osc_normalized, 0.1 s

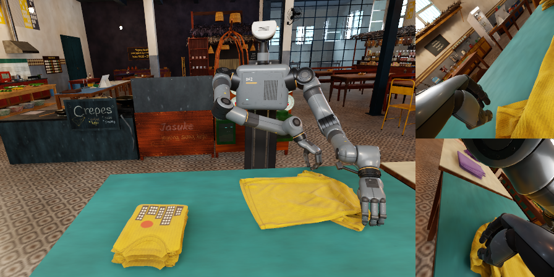R 324 258 851, 1 0 -100, 45 89 0, 10, tips 17 35 123, 25 60 124, 6 61 124, -14 61 121. L 722 370 847, 20 5 -98, -97 13 -19, 12, tips 17 -33 123, 25 -61 125, 6 -62 124, -14 -61 121. Base. Camera 1487 41 1367, -92 -24 -32, -24 97 -3

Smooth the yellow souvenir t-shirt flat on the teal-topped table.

[-0.002, -0.003, -0.046, 0.001, 0.005, 0.005, 0.91, 0.000, 0.000, 0.000, 0.000, 0.000, 0.000, 0.000, 0.000, 0.000, 0.000, 0.000, 0.000, 0.006, -0.001, -0.043, 0.000, 0.000, 0.000, 0.84, -0.003, 0.013, 0.009, 0.002, -0.007, 0.003, 0.000, 0.000, 0.000, 0.000, 0.000, 0.000, 0.000, 0.000, 0.000]
